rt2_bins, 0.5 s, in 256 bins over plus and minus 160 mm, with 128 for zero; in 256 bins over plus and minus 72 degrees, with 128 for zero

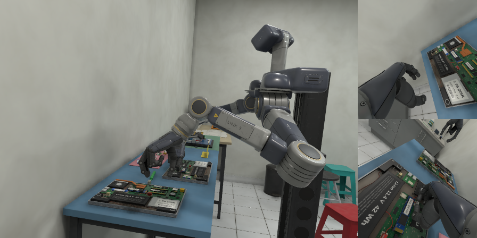R 441 -16 16, 0 0 -100, 3 100 0, 2, tips 17 35 105, 18 60 107, 7 44 67, -10 41 60, -21 40 54. L 434 427 152, 0 0 -100, -98 -20 0, 52, tips 15 -13 124, 24 -80 125, 7 -80 125, -10 -40 66, -22 -39 60. Base. Camera 260 1132 404, 17 -98 -11, -98 -18 7

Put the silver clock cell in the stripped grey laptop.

0 128 128 156 128 128 128 245 128 128 129 128 128 128 128 128 131 128 127 131 128 128 129 128 128 128 128 128 128 117 128 128 128 128 128 128 128 128 128 128 128 128 128 128 128 128 128 128
